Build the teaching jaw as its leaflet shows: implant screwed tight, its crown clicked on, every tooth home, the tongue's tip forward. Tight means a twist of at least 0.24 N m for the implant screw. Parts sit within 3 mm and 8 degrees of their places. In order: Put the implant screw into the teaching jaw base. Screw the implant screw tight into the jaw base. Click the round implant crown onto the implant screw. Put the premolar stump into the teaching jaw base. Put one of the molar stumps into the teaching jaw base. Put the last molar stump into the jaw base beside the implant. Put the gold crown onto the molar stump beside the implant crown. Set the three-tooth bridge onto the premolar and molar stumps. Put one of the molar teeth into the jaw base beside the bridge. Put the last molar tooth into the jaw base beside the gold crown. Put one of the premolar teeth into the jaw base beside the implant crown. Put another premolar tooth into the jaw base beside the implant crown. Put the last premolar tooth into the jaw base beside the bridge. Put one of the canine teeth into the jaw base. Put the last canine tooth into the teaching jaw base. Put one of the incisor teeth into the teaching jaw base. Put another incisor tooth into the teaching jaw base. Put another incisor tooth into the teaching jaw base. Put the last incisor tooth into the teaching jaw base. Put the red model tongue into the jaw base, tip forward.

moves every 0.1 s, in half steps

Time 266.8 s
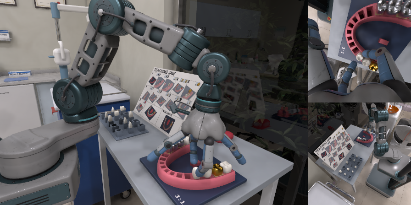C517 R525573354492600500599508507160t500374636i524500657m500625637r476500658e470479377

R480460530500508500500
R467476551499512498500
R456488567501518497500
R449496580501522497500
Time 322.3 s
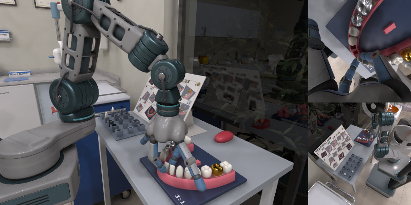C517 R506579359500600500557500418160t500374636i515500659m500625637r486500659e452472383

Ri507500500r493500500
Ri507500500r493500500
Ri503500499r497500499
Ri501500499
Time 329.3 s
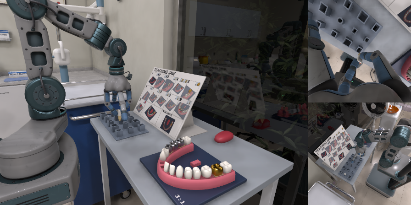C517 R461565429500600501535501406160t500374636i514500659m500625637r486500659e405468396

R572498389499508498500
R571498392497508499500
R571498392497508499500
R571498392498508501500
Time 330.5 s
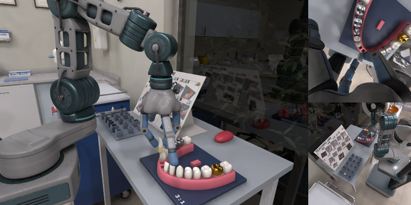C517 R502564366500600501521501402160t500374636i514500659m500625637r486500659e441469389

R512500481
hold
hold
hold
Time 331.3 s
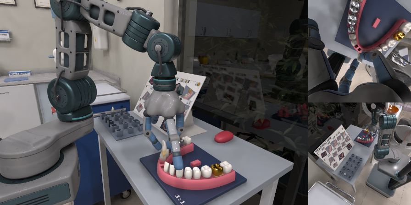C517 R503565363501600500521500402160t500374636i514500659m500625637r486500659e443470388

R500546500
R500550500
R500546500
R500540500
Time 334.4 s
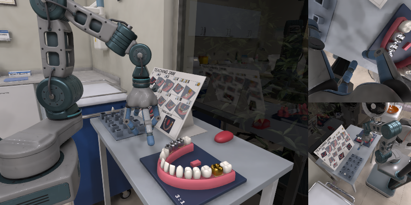C517 R485570400500600499527499404160t500374636i522500658m500625637r478500658e422469397

R452502597502494499500
R449504596501494502500
R449504596501494502500
R450502598503494501500
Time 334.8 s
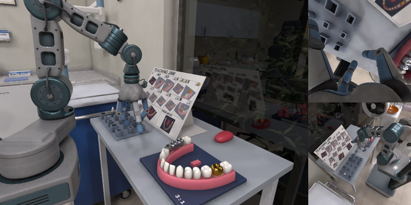C517 R474571420500600499530499405160t500374636i522500658m500625637r478500658e416469399

R450502598503494501500
R452502597500494500500
R451502595500494500500
R449502596503494501500e491510533
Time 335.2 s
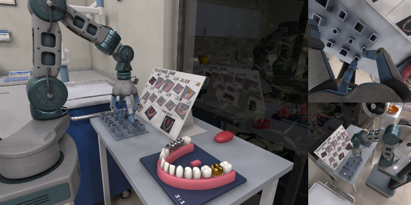C517 R464571441500600499534499406160t500374636i522500658m500625637r478500658e415469403

R450504598503494501500
R450504598
R452502597502494499500
R451502595502494499500
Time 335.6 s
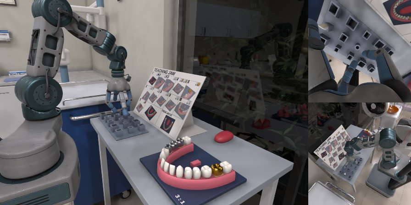C517 R454572461500600499537499407160t500374636i522500658m500625637r478500658e414472412

R449502596503494501500
R451504595503494501500
R457504585
R463506572502496499500
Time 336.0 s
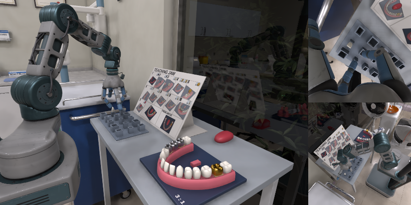C517 R443573481500600499541499409160t500374636i522500658m500625637r478500658e414476423

R474516552
R485528534
R493532516501498502500
R498532504
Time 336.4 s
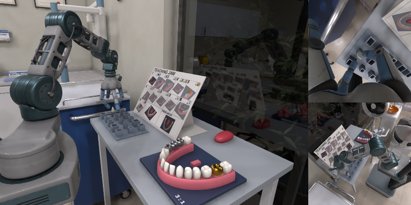C517 R439578489500600499542499409160t500374636i522500658m500625637r478500658e414480430

R502526499
R502520499
hold
hold
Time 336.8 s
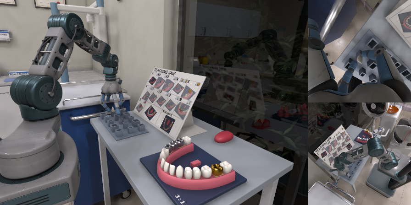C517 R439582489500600500543500410160t500374636i522500658m500625637r478500658e415481431

hold
Ri493500500r507500500
Ri492500500r508500500
Ri492500499r508500499
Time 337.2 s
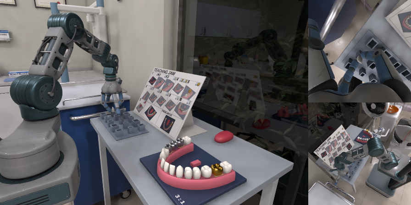C517 R439582489500600500543500410160t500374636i517500658m500625637r483500658e415481431

Ri490500497r511500497
Ri489500496r511500496
Rr511500496
Ri489500496r512500495
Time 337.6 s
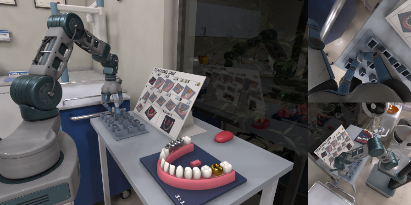C517 R439582489500600500543500410160t500374636i514500659m500625637r486500659e415481431

Ri488500496
Ri488500495
hold
Rr513500494
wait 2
R500486500
R500470500
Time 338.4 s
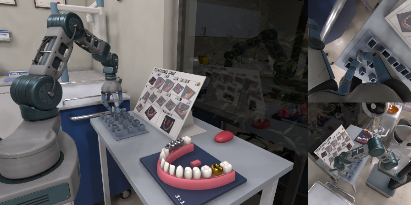C517 R439580489500600500543500410160t500374636i514500659m500625637r486500659e415481431

R500450500
R501440495
R511442480500504500500
R523454456500506500500
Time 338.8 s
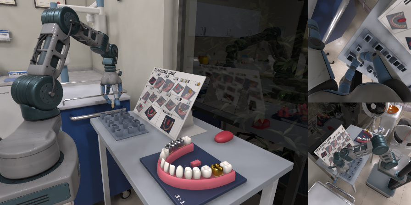C517 R441568486500600500541500409160t500374636i514500659m500625637r486500659e413477426

R540470429500510500500
R552484405500512500500
R559494387498516501500
R563498378498516501500e493482440
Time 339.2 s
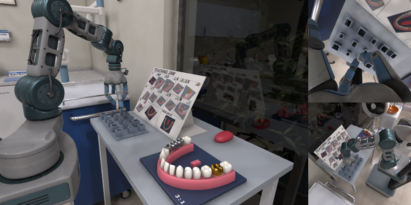C517 R452565466500600501532501405160t500374636i514500659m500625637r486500659e413472413

R567498376498516501500
R566498374497516499500
R567498376497518499500
R566498374497518499500
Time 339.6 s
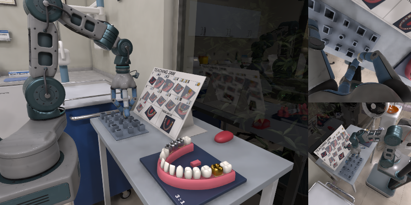C517 R465565440500600501521501402160t500374636i514500659m500625637r486500659e412469402

R566498374498518501500
R568498373498518501500
R569498375497516499500
R567498376497516499500
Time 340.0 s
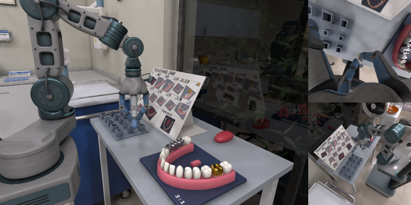C517 R479564413500600501509501400160t500374636i514500659m500625637r486500659e415469398

R567498376498518501500
R566498374498518501500
R566498374499516498500
R563498378499516498500
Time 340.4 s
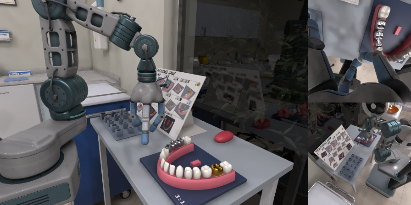C517 R493564387500600501496501400160t500374636i514500659m500625637r486500659e426469396

R559498390497516499500
R550500406498514501500
R535500433499510498500
R522500457499506498500
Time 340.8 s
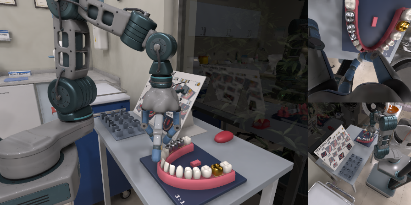C517 R502564369500600501488501401160t500374636i514500659m500625637r486500659e439469390

R510498481
R504500495
hold
hold
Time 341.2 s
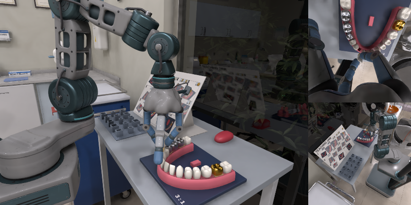C517 R503564368500600500487500401160t500374636i514500659m500625637r486500659e441469389

hold
R500516500
R500534500
R500546500
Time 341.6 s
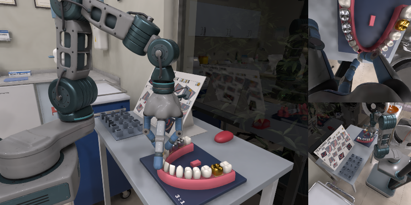C517 R503568368500600500487500401160t500374636i514500659m500625637r486500659e442469389

R500548500
R498546501
R500540500e517514497
R500530500e512512497
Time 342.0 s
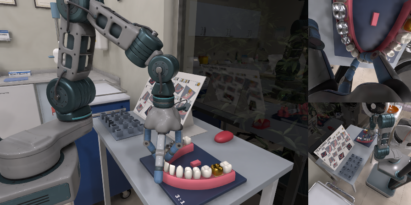C517 R503578368500600500487500401160t500374636i514500659m500625637r486500659e447471388

R498520501
R502510499
hold
hold
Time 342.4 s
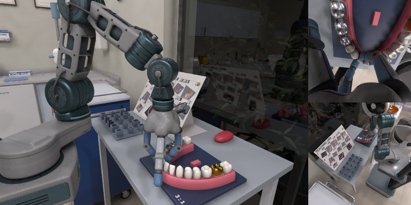C517 R503579368500600500487500401160t500374636i514500659m500625637r486500659e448472387

Rt500503503i507500500m500493506r493500500
Rt500517513m500485512
Rt500525518i507500500m500485512r493500500
Rt500523515i507500499m500485510r493500499
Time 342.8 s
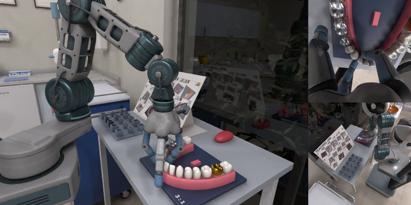C517 R503580368500600500487500401160t500393651i520500659m500612647r479500659e448472387

Ri507500499m500485509r493500499
Rt500506503i507500499m500487507r493500499
Ri507500499r493500499
Ri508500499r493500499
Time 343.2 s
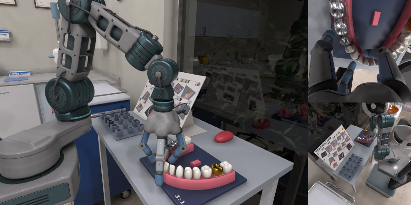C517 R503580368500600500487500401160t500402656i528500657m500599655r471500658e448472387

Ri509500499r491500499
Ri510500500r490500500
Ri512500501r489500501
Ri512500501r488500501
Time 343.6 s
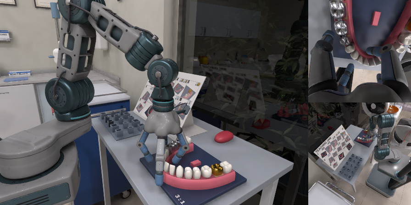C517 R503580368500600500487500401160t500403656i540500657m500598655r460500658e448472387

Ri511500500r489500500
R500494500t500516502i506500500m500483503r493500500
R500480500i503500500
R500462500t500514501m500485501
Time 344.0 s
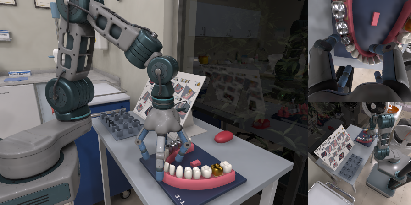C517 R503577368500600500487500401147t500417658i548500658m500584658r452500658e447472388

R500450500t500511500m500489500
R508448507t500511500m500489500
R523456519t500511500m500489500
R544472537t500511500m500489500
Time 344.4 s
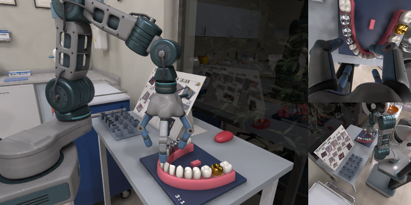C517 R506567371501600500487500401122t500430658i548500658m500571658r452500658e443470389

R566490554501502502500t500511500m500489500
R582506566t500511500m500489500
R591512574500502500500t500511500m500489500
R595514581499504498500t500512500m500489500
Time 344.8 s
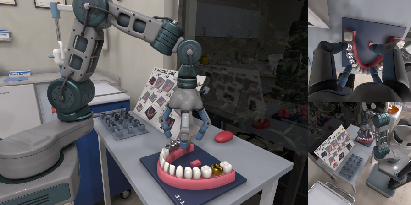C517 R523568385499600500485500401095t500444658i548500658m500558658r452500658e455474391

R598516582t500505500m500488500
R598516582t500505500m500495500
R599516579502502499500m500495500
R597516580t500504499i495500499m500496499r505500499
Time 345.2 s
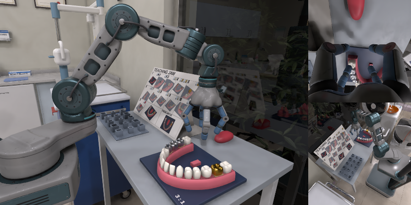C517 R541570400499600499484499401082t500450658i548500658m500551658r452500658e474482395

R597516580502502496500t500501500i501500500m500498500r500500499
R591514574502502496500i501500500m500499500r499500500
R582512566
R564510551
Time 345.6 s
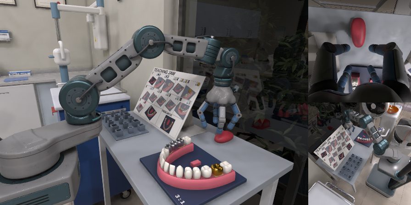C517 R562573417499600499482499402078t500451658i548500657m500549658r452500657e491495400

R543508535
R525504520
hold
R503500501502502499500
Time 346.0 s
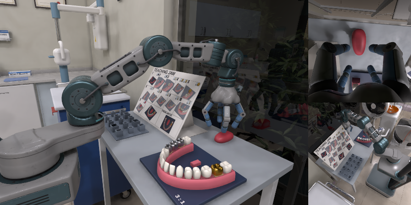C517 R566574421500600500482500402078t500451658i548500657m500549658r452500658e497502401

R500500500
R500500500500500500500
hold
hold
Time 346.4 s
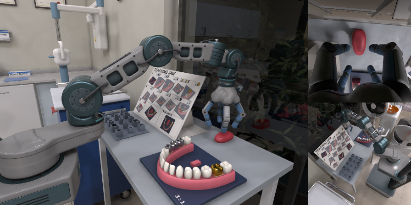C517 R566574421500600500482500402078t500451658i548500657m500549658r452500658e497502401

R513510511
R528522521500498500500
R533536525500496500500
R528544521500496500500
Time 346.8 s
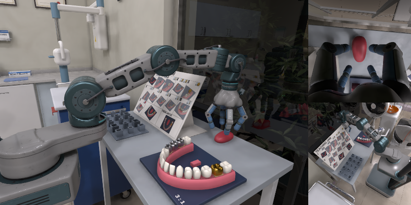C517 R571580425499600500484500401078t500451658i548500657m500549658r452500658e502509402

R517548513
R507550505
R501540502
R500526500
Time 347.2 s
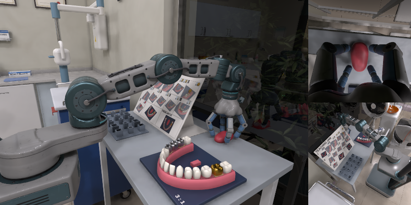C517 R573589426499600500484500401078t500451658i548500657m500549658r452500658e505516402

R500514500
hold
hold
hold
hold
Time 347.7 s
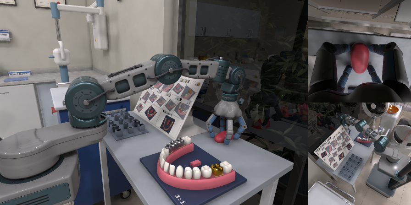C517 R573590426500600500484500401078t500451658i548500657m500549658r452500658e505516402

Rt500512500i488500500m500488500r512500500
hold
Rt500513500i488500500m500487500r512500500
Rt500505498i493500498m500493498r507500498
Rt500513495i481500493m500480493r519500493
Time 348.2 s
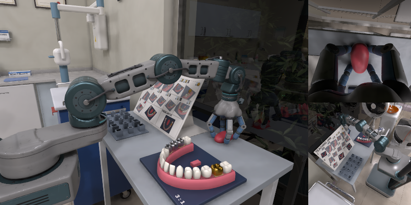C517 R573590426500600500484500401068t500457659i544500659m500544659r456500659e505516402

Rt500521492i469500488m500469488r530500488
Rt500523492i467500487m500467487r532500487
Rt500522492
hold
hold
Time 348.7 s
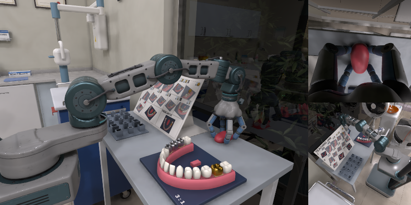C517 R573590426500600500484500401066t500458657i543500658m500543658r458500657e505516402

R500480500e497500502
R498460497
R488450486
R473452469500502500500
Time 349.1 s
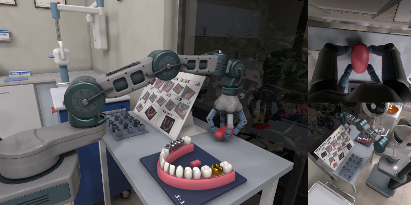C517 R571582424500600500484500401066t500458657i543500658m500543658r458500657e504513402

R457460449500504500500
R442470432500504500500
R431478417500506500500
R427480410498506501500
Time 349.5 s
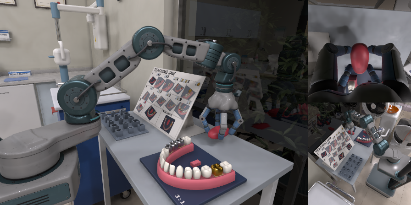C517 R559577409501600501480501402066t500458657i543500658m500543658r458500657e491496398

R425480410498506501500
R425482410498506501500
R425482410499506503500
R427482410499506503500
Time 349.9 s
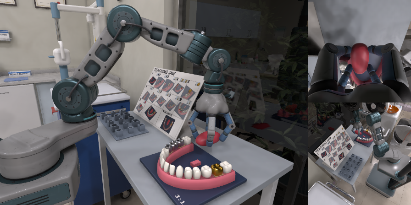C517 R543573390501600501476501403066t500458657i543500658m500543658r458500657e476484391

R435484420499506503500
R445486433498506501500
R460490451
R475492468
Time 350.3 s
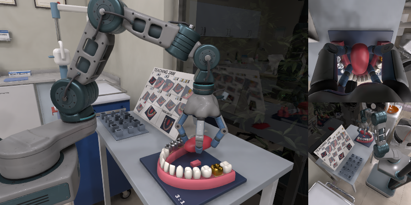C517 R532570377501600500473501404066t500458657i543500658m500543658r458500657e466477387

R488496484499502503500t500520493m501467486
hold
Rm501467486
Rm501467486
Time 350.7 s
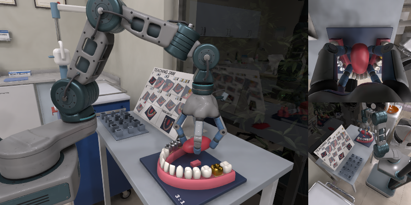C517 R531570376500600500472500404066t500458657i543500658m500543658r458500657e465477386

Rm501467487
R500508500m501467487
R501526502500502500500i468501487m501467487r530501488
R501542502t500520494i468501487m501467487r530501488e513516502
R500550500i468501487m502467487r530501488
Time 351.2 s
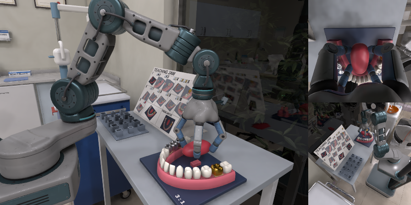C517 R532575376500600500471500404066t500458657i543500658m500543658r458500657e467479386

R500550500i468501487m502467487r530501488
R502546499i468501487m502467486r530501488
R500538500i468501487m502467486r530501488
R498528501i468501487m502467487r530501488
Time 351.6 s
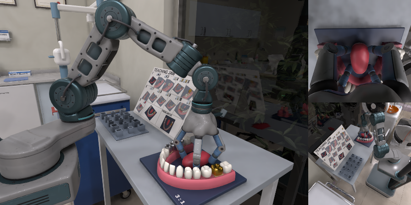C517 R532585376500600500471500404066t500458657i543500658m500543658r458500657e471482386

R500516500i468501487m502467487r530501488
Ri468501487m502467487r530501488
Ri468501487m502467487r530501488
Ri468501487m502467487r530501488
Ri468501487m502467487r530501488
R500500500500500500500i468501487m502467487r530501488
Ri468501487m502467487r530501488
